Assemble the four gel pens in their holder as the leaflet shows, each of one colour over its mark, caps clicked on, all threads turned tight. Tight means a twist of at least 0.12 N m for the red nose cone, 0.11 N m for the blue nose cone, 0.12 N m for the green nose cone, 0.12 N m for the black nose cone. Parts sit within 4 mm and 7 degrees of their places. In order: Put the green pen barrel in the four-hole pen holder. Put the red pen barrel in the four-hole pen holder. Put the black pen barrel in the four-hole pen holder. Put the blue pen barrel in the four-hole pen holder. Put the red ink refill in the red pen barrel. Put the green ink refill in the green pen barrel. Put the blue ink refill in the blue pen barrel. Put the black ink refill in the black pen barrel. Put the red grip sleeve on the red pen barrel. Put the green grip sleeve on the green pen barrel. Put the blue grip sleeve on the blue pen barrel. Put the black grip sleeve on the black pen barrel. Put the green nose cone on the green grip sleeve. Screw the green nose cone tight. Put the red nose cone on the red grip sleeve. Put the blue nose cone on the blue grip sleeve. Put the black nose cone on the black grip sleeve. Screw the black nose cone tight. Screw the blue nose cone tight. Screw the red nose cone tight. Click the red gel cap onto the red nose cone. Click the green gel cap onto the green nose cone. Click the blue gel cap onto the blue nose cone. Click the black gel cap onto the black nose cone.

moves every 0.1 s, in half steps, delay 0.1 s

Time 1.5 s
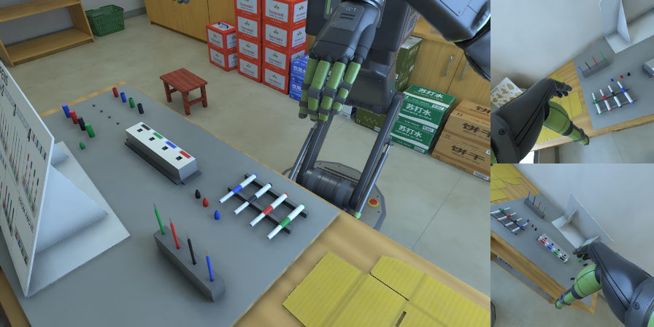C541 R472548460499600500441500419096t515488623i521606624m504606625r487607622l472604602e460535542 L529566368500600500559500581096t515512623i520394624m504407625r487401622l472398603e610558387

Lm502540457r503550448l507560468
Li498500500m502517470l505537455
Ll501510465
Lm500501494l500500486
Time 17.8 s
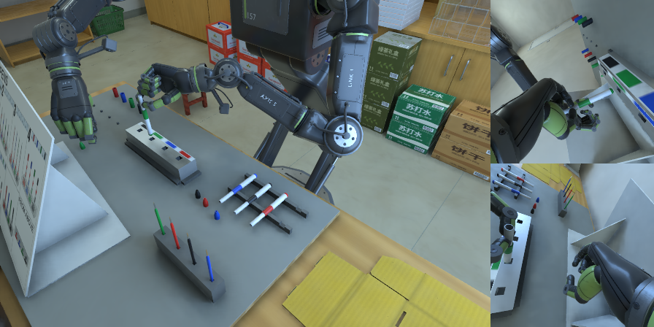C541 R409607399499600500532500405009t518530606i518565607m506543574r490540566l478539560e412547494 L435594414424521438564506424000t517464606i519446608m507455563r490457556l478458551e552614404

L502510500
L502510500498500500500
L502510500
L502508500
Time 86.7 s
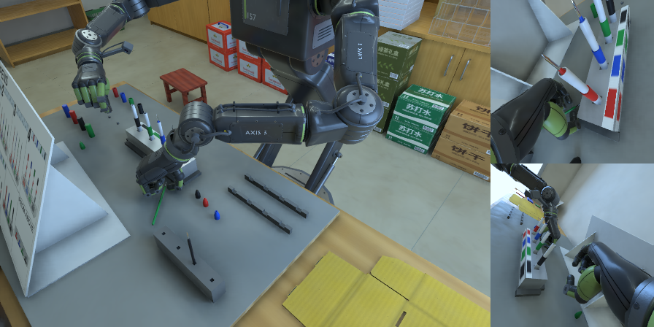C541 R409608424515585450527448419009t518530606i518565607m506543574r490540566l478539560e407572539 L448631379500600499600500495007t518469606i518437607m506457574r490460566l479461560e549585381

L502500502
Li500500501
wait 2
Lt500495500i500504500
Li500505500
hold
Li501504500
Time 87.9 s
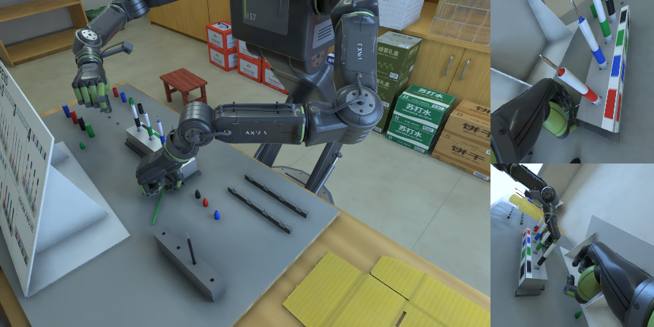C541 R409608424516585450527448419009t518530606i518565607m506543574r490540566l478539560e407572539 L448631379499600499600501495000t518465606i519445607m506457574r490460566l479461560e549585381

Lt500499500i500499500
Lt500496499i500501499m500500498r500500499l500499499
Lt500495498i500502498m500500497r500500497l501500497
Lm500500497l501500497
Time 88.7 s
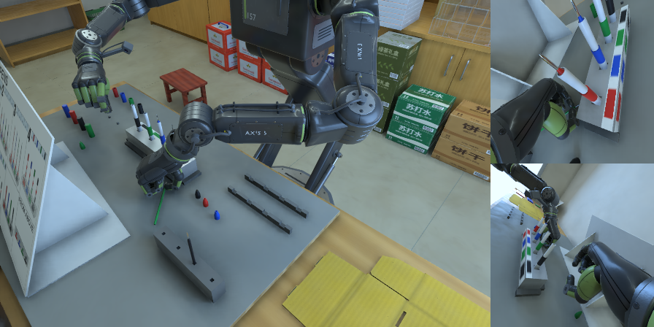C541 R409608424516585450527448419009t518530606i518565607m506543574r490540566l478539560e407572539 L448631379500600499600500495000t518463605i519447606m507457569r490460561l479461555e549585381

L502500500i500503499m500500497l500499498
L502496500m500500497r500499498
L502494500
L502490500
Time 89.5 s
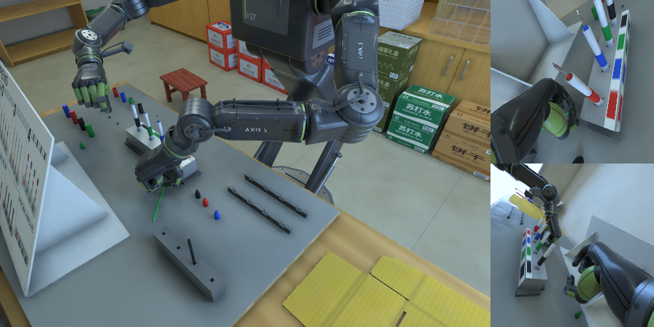C541 R409608424516585450527448419009t518530606i518565607m506543574r490540566l478539560e407572539 L448629379499600499600500495000t517463606i519448607m507456565r490458558l478459552e549584380

L502482500
L502486500
hold
L502496502
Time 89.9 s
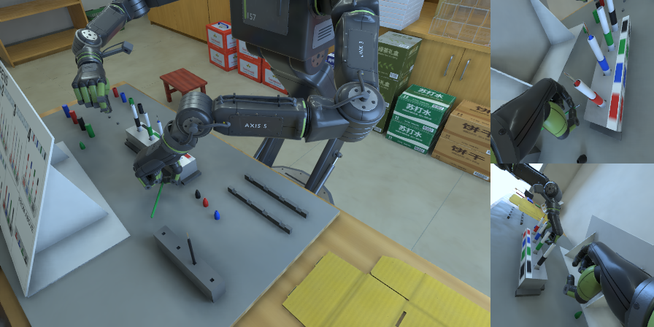C541 R409608424515585450527448419009t518530606i518565607m506543574r490540566l478539560e407572539 L448626379499600499600500495000t517463606i519448607m507456564r490458557l478459552e549583380

hold
hold
L502474504
L499448508502498500500
L492418519502494500500
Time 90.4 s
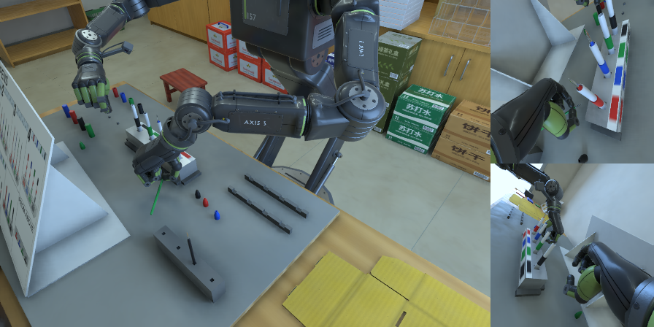C541 R409608424516585450527448419009t518530606i518565607m506543574r490540566l478539560e407572539 L448622380499600499600501495000t517463606i519448607m507456564r490458557l478459552e548582380

L490398529502488500500
L489392533504482506500
L492398531507478513500
L496416526514470521500e511484493
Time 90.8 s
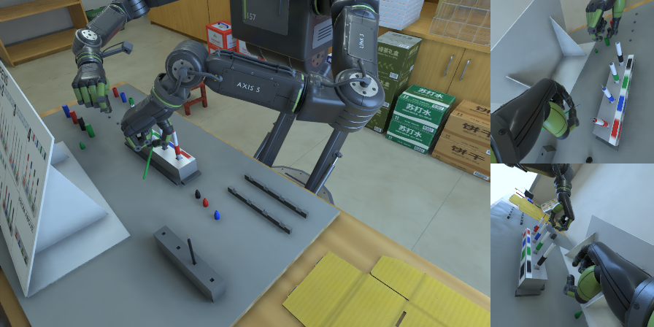C541 R409608424516585450527448419009t518530606i518565607m506543574r490540566l478539560e407572539 L446604385497600501600503503000t517463606i519448607m507456564r490458557l478459552e546575378

L499430518520460532500
L503444514525454538500
L505452514527452542500
L503456514527452544500
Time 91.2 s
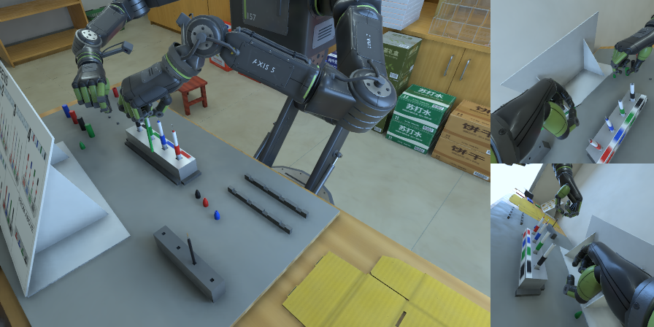C541 R409608424516585450527448419009t518530606i518565607m506543574r490540566l478539560e407572539 L444587390470595512590524536000t517463606i519448607m507456564r490458557l478459552e550575377

L503456516527452544500
L503456518529450544500
L500458520529450544500
L498460522527450544500
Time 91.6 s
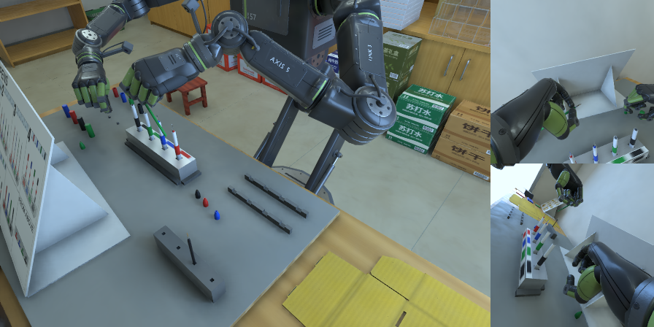C541 R409608424515585450527448419009t518530606i518565607m506543574r490540566l478539560e407572539 L444579393441579513565537567000t517463606i519448607m507456564r490458557l478459552e554585380

L496464524527450544500
L494474532526452546500
L491484539526452546500e432570577
L488492545524452548500e429564589
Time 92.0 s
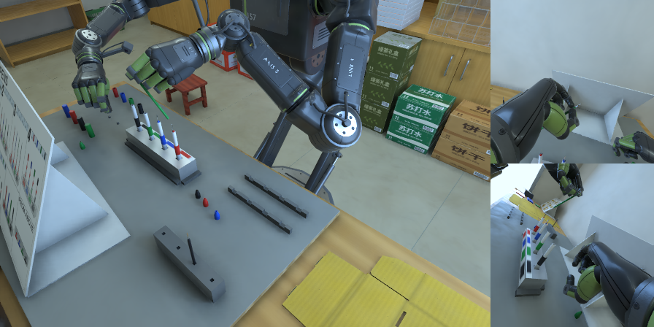C541 R409608424516585450527448419009t518530606i518565607m506543574r490540566l478539560e407572539 L442570399413549498518534592000t517463606i519448607m507456564r490458557l478459552e544600391

L486496551524454548500e426556599
L484500553524454548500e423546606
L484500551524454546500e426530604
L486506545519462540500e442512580
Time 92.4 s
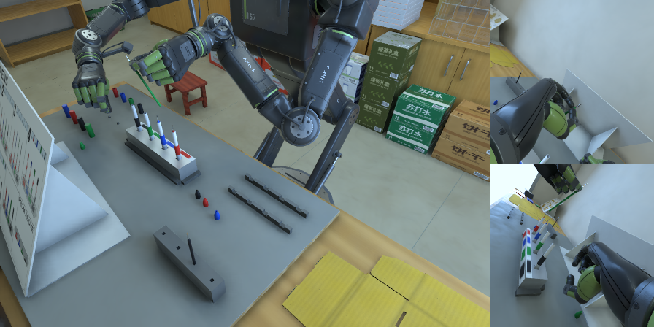C541 R409608424516585450527448419009t518530606i518565607m506543574r490540566l478539560e407573539 L438568408406519473476515596000t517463606i519448607m507456564r490458557l478459552e529612411

L489514533514472531500e461496539
L497524518509484517500e482490505
L500528506504494506500e498496494
L502520500
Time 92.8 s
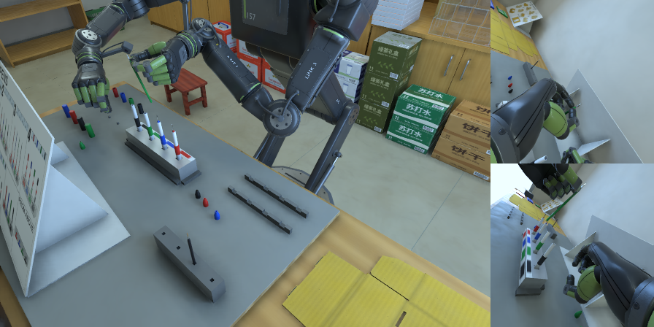C541 R409608424516585450527448419009t518530606i518565607m506543574r490540566l478539560e407572539 L436571413409505458458500591000t517463606i519448607m507456564r490458557l478459552e520613421

hold
hold
hold
L502498500499500508500
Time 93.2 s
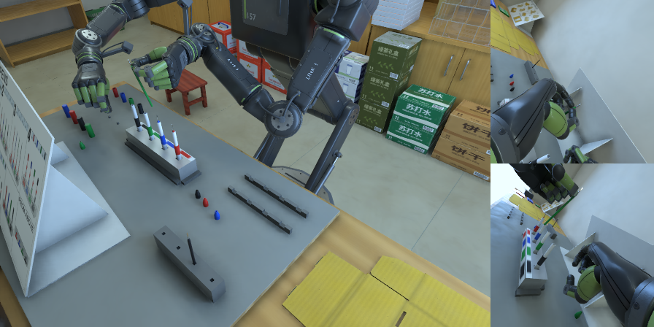C541 R409608424516585450527448419009t518530606i518565607m506543574r490540566l478539560e407572539 L436573413409505458458500591000t517463606i519448607m507456564r490458557l478459552e521613421

L504498500499500516500
L504498502496500520500
L504498502496500522500
L502498502496500520500
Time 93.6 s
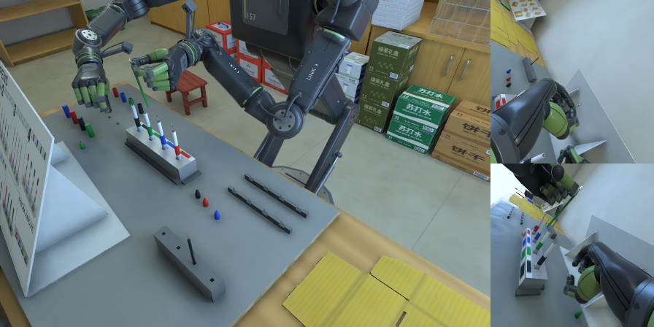C541 R409608424516585450527448419009t518530606i518565607m506543574r490540566l478539560e407572539 L436573413410494458458497591000t517463606i519448607m507456564r490458557l478459552e522614421

L502498502497500516500
hold
L504498500500500504500
hold
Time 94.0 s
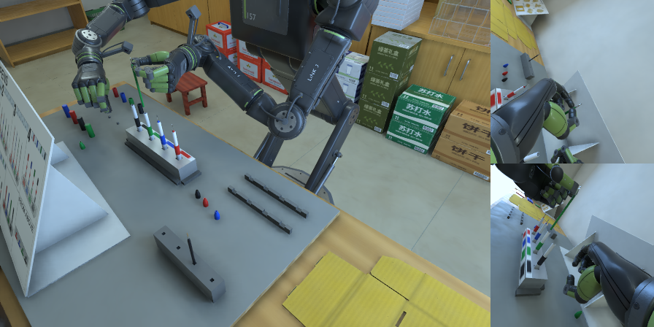C541 R409608424516585450527448419009t518530606i518565607m506543574r490540566l478539560e407572539 L436573414411485458458495591000t517463606i519448607m507456564r490458557l478459552e524615421

hold
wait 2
L504498498
hold
hold
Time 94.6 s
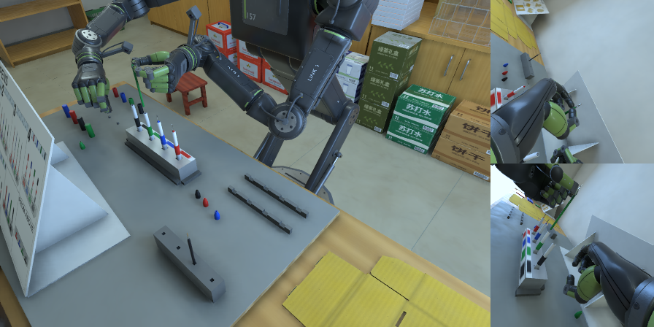C541 R409608424516585450527448419009t518530606i518565607m506543574r490540566l478539560e407572539 L436572414411484458458494591000t517463606i519448607m507456564r490458557l478459552e524615421

hold
L502500500498500500500
L502504500
L502508500498500502500
L504510500498500502500
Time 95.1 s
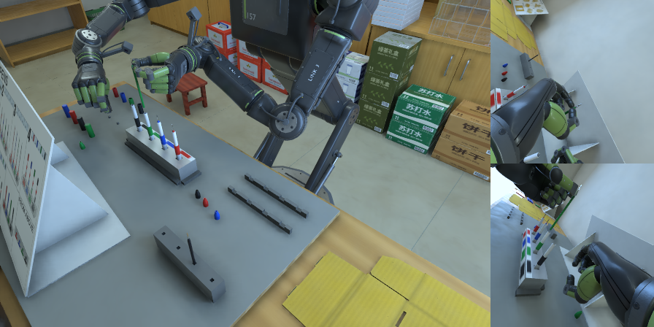C541 R409608424516585450527448419009t518530606i518565607m506543574r490540566l478539560e407572539 L436573414411484458458495591000t517463606i519448607m507456564r490458557l478459552e524615421

L504508498
L502504500
L502504500
L504504500e500498494
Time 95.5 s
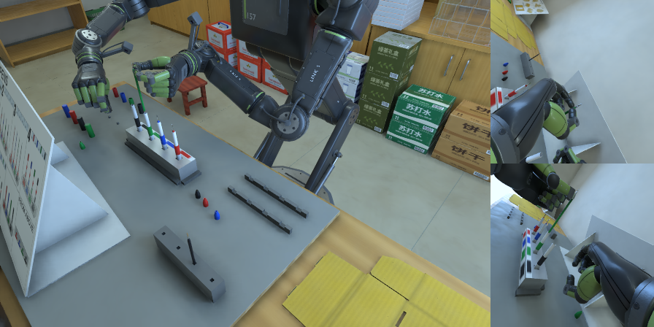C541 R409608424516585450527448419009t518530606i518565607m506543574r490540566l478539560e407572539 L436575413411483458458496591000t517463606i519448607m507456564r490458557l478459552e525616421

L504506500
L504506500
L502506500
hold
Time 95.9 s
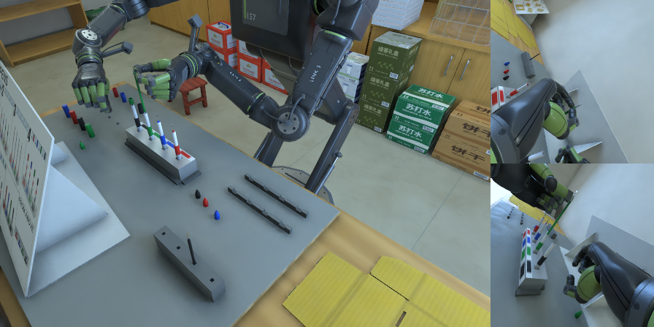C541 R409608424516585450527448419009t518530606i518565607m506543574r490540566l478539560e407573539 L436576414411483458458496591000t517463606i519448607m507456564r490458557l478459552e526616421

hold
hold
L504516498
L504536498i501504498r500499500
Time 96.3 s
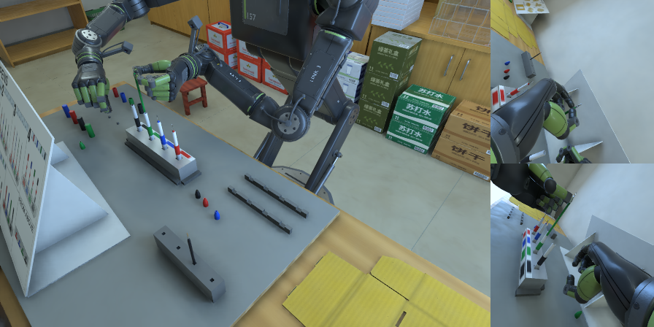C541 R409608424516585450527448419009t518530606i518565607m506543574r490540566l478539560e407573539 L436577414411483458458495591000t517463606i519448607m507456564r490458557l478459552e526616421

L504550500
L504554502498500500500e518510503
L504560500e518508503
L504558498e524520526
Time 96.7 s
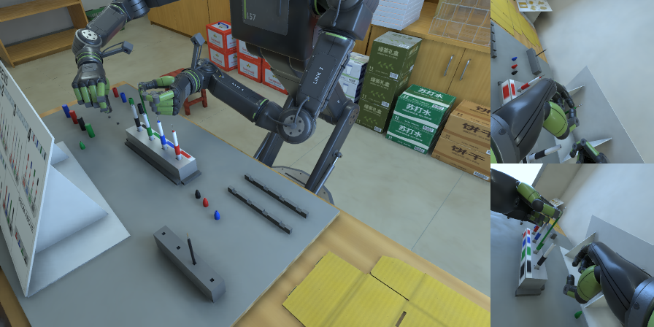C541 R409608424516585450527448419009t518530606i518565607m506543574r490540566l478539560e407572539 L436589414411483458458496591000t518463606i520448607m507456564r490458557l478459552e530618422

L502546500e532534557
L504532502e531536571
L504520502e520522550
Le507508519
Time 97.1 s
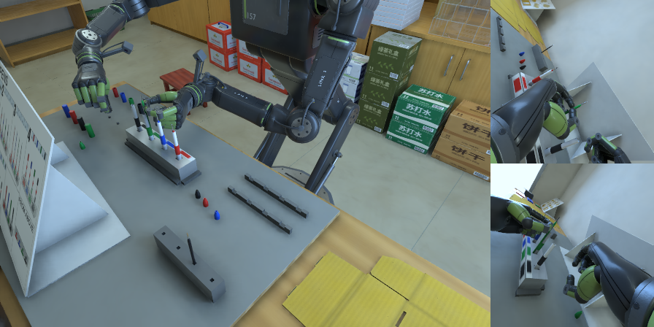C541 R409608424516585450527448419009t518530606i518565607m506543574r490540566l478539560e407572539 L436598414411483458458496591000t518464606i520448607m507456564r490458557l478459552e536624431

L502500498
hold
L504494498
L504476500
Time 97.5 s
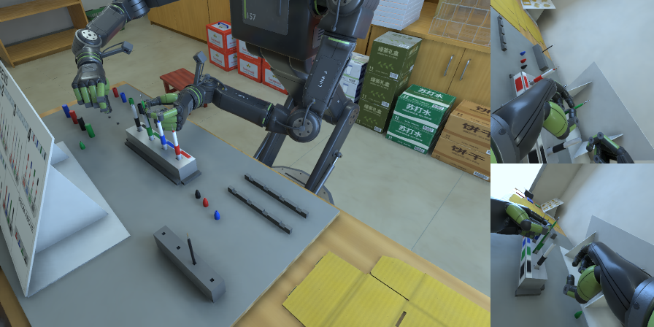C541 R409608424516585450527448419009t518530606i518565607m506543574r490540566l478539560e407573539 L436598413411483458458496591000t518464606i520448607m507456564r490458557l478459552e537625434

L502456502
L502444502
L502442500
L502442500e475486482
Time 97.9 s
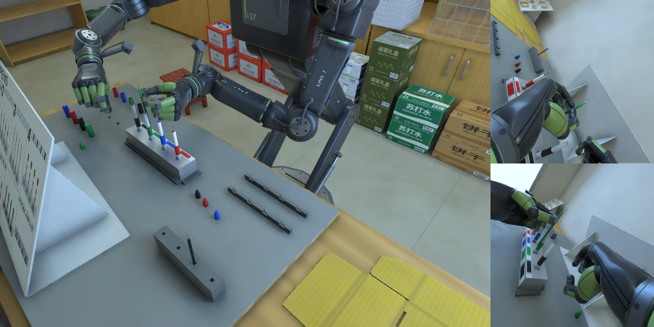C541 R409608424516585450527448419009t518530606i518565607m506543574r490540566l478539560e407572539 L436590414411483458458496591000t518464606i520448607m507456564r490458557l478459552e535624434

L502442500e470480470
L502448500e474480474
L502458500e477482480
L504474502e485488485
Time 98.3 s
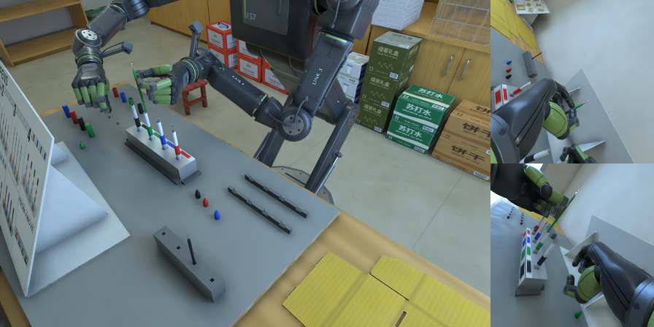C541 R409608424516585450527448419009t518530606i518565607m506543574r490540566l478539560e407572539 L436580414411483458458496591000t518464606i520448607m507456564r490458557l478459552e530621429

L504490500e494496494
hold
hold
L502498498490500501500
L502498496484500501500
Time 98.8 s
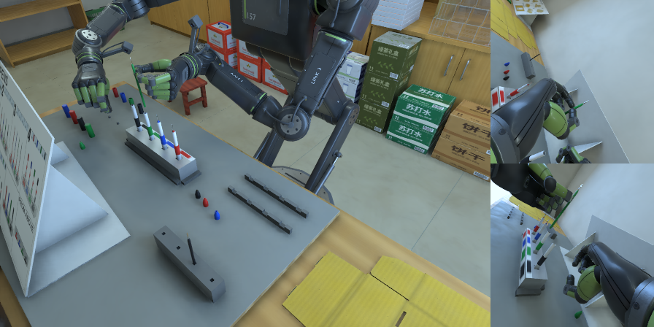C541 R409608424516585450527448419009t518530606i518565607m506543574r490540566l478539560e407572539 L436577414411483458458496591000t518464606i520448607m507456564r490458557l478459552e528620427

L502498496488500501500
hold
hold
hold
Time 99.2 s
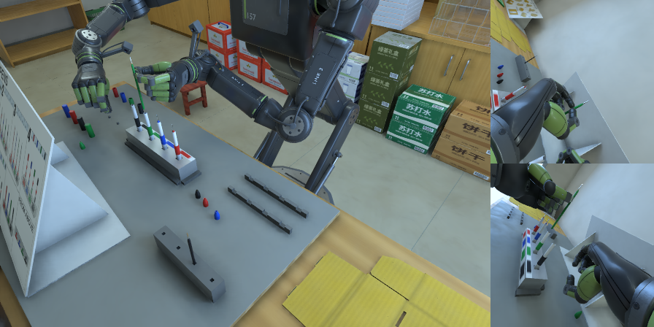C541 R409608424516585450527448419009t518530606i518565607m506543574r490540566l478539560e407572539 L436577413411479459458503591000t518464606i520448607m507456564r490458557l478459552e529619425

L502502500
L504506498
L504510498
L504510500
L502508500
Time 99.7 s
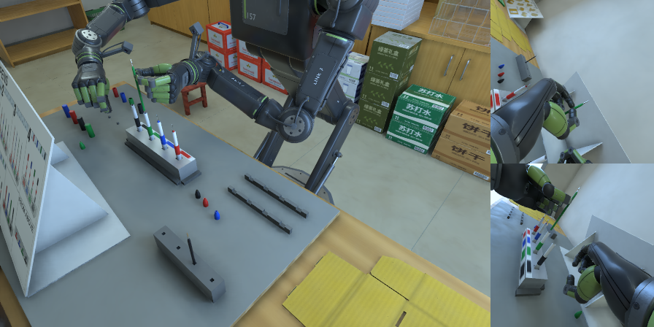C541 R409608424516585450527448419009t518530606i518565607m506543574r490540566l478539560e407572539 L436578413411479459458503591000t518464606i520448607m507456564r490458557l478459552e530620425

L502508500
L504506500
L504506500
L504508500
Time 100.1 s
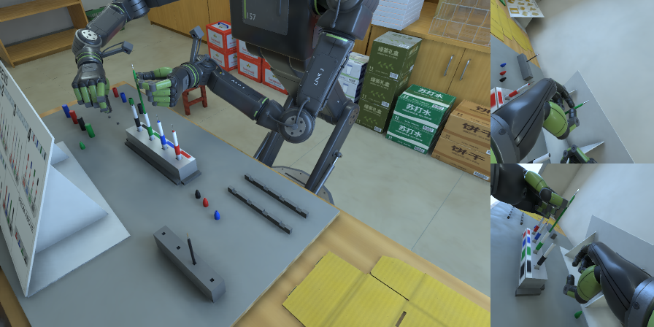C541 R409608424516585450527448419009t518530606i518565607m506543574r490540566l478539560e407572539 L436580413411479460458503591000t518464606i520448607m507456564r490458557l478459552e531620426

L502508500
L502504500
hold
hold
